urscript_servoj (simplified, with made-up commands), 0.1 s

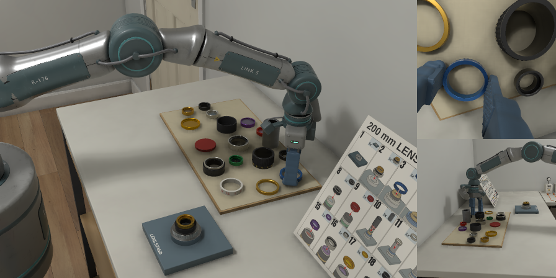R joints 14 68 45 6 65 18, 776 -166 23, 6 9 -99, 58 81 10, 54. Torso joints 163. Base. Camera 172 -1038 757, 33 78 -53, 92 -40 0
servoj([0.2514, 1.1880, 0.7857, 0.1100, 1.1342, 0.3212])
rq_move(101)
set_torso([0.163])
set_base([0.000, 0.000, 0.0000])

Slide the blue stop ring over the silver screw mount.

servoj([0.2529, 1.1624, 0.7960, 0.1124, 1.1496, 0.3215])
rq_move(137)
set_base([0.000, 0.000, -0.0003])
